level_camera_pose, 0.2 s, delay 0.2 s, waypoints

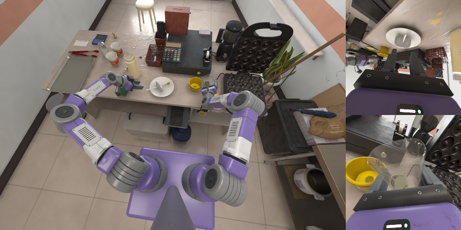R 267 802 629, 21 26 94, 85 -52 -4, 79. L -228 764 574, 57 73 37, -55 0 84, 36. Camera 927, 0 91 42, 100 0 0
R567701407521526594585448496079 L443691394557573537445500584036

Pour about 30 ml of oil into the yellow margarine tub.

R559700403518528594592462493070 L443691394557573537446499584036
